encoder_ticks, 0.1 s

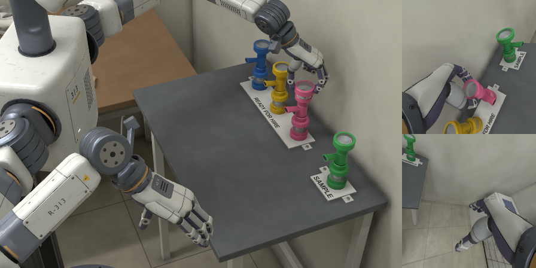R joints 110 88 -79 135 85 -86 47, 400 -330 318, 0 0 -100, 100 0 0, 96, tips 15 -12 123, 21 106 124, 4 106 125, -13 107 122, -28 104 102. L joints 96 59 -99 93 71 -55 39, 643 321 184, 0 -1 -100, -100 5 0, 48, tips 15 -14 124, 24 -77 125, 6 -77 125, -10 -43 56, -22 -42 51. Torso joints 739. Base. Camera 561 -1046 1186, -11 74 -66, 99 14 -1
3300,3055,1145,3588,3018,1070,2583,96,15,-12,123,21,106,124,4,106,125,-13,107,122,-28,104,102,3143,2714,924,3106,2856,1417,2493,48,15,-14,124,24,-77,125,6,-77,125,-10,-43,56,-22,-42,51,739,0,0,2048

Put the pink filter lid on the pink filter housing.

3300,3055,1145,3588,3018,1070,2583,96,15,-12,123,21,106,124,4,106,125,-13,107,122,-28,104,102,3137,2713,925,3102,2860,1422,2491,33,16,-28,122,23,-69,124,6,-71,123,-10,-43,56,-21,-41,52,739,0,0,2048
